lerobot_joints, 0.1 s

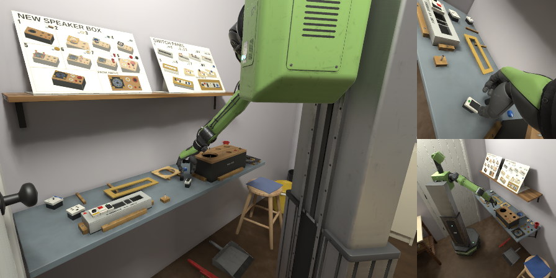R joints -46 60 82 -12 67, 232 -569 848, -5 -15 -99, 96 -29 0, 36, tips 15 21 124, 23 72 126, 6 72 125, -10 40 66. Torso joints 862. Base. Camera 256 433 1271, -12 -96 -25, -99 12 3
{"j1.pos": -45.7, "j2.pos": 60.0, "j3.pos": 81.9, "j4.pos": -11.7, "j5.pos": 67.0, "grip.pos": 37, "thumb_x.pos": 15.0, "thumb_y.pos": 21.4, "thumb_z.pos": 124.3, "index_x.pos": 23.3, "index_y.pos": 72.0, "index_z.pos": 125.6, "middle_x.pos": 6.2, "middle_y.pos": 72.4, "middle_z.pos": 125.0, "ring_x.pos": -10.1, "ring_y.pos": 40.2, "ring_z.pos": 66.3, "t1.pos": 861.9, "forward.pos": 0.0, "left.pos": 0.0, "turn_left.pos": 0.0}

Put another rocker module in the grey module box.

{"j1.pos": -45.7, "j2.pos": 60.0, "j3.pos": 81.9, "j4.pos": -11.7, "j5.pos": 67.0, "grip.pos": 38, "thumb_x.pos": 14.5, "thumb_y.pos": 21.7, "thumb_z.pos": 124.5, "index_x.pos": 23.7, "index_y.pos": 71.5, "index_z.pos": 125.2, "middle_x.pos": 6.2, "middle_y.pos": 72.6, "middle_z.pos": 125.1, "ring_x.pos": -10.1, "ring_y.pos": 39.7, "ring_z.pos": 66.0, "t1.pos": 858.9, "forward.pos": 0.0, "left.pos": 0.0, "turn_left.pos": 0.0}
